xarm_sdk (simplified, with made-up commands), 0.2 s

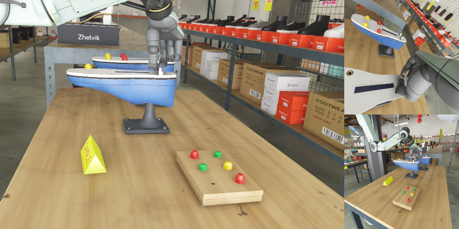R 211 536 161, 0 0 -100, -56 83 0, 5, tips 22 39 128, 24 73 131, 8 53 89, -13 48 80. Base. Camera 932 64 297, -77 56 -29, 57 82 6
arm.set_servo_cartesian([211.1, 535.6, 160.6, -179.9, -0.2, -145.7])
arm.set_gripper_position(36)
arm.move_thumb(22.5, 38.6, 128.3)
arm.move_index(24.1, 72.6, 130.7)
arm.move_middle(8.3, 52.6, 88.9)
arm.move_ring(-13.3, 48.1, 79.7)
base.move(0.0, 0.0, 0.0)

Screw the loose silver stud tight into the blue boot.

arm.set_servo_cartesian([210.6, 534.8, 159.0, -179.7, -0.1, -147.0])
arm.set_gripper_position(12)
arm.move_thumb(22.4, 38.6, 128.7)
arm.move_index(24.5, 70.5, 130.6)
arm.move_middle(8.3, 52.5, 88.5)
arm.move_ring(-13.3, 48.1, 79.8)
